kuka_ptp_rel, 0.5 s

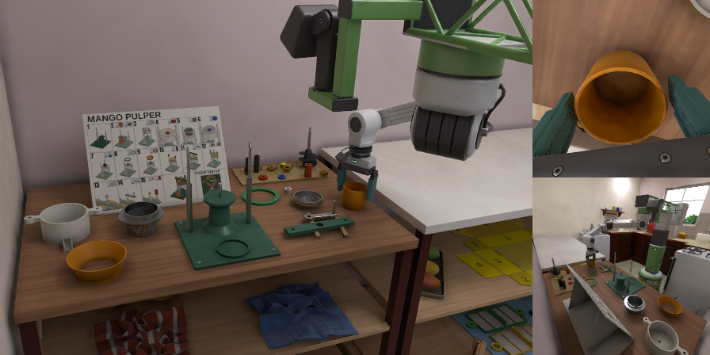R joints 53 88 -117 70 -82 64 -105, 860 -168 52, 0 0 -100, 86 50 0, 94. Torso joints 404. Base. Camera -360 632 703, 85 -35 -40, -36 -93 4

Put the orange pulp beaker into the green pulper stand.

PTP_REL {A1 -0.07, A2 -0.12, A3 -0.01, A4 -0.17, A5 0.01, A6 0.01, A7 -0.12}
GRIP(74.0)
